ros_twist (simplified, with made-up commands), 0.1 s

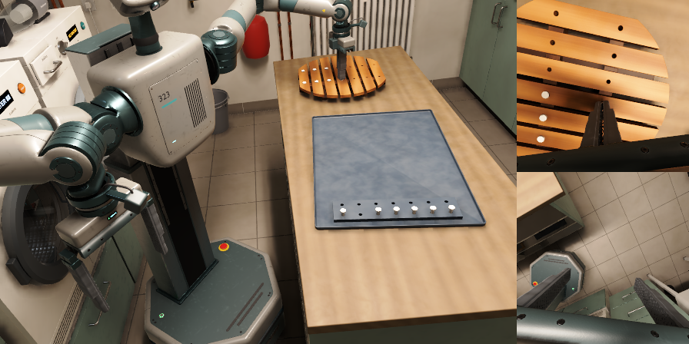R 403 -450 243, 0 0 -100, 0 -100 0, 128. L 236 752 53, 0 -1 -100, 79 -61 0, 3. Base. Camera 901 -672 791, -51 62 -60, 82 56 -12

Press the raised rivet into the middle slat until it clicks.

right_twist: {linear: {x: 0.000, y: 0.000, z: 0.000}, angular: {x: 0.00, y: 0.00, z: 0.00}}
right_gripper: {position: 0.128}
left_twist: {linear: {x: 0.000, y: 0.000, z: 0.000}, angular: {x: 0.00, y: 0.00, z: 0.00}}
left_gripper: {position: 0.022}
cmd_vel: {linear: {x: 0.000, y: 0.000}, angular: {z: 0.00}}
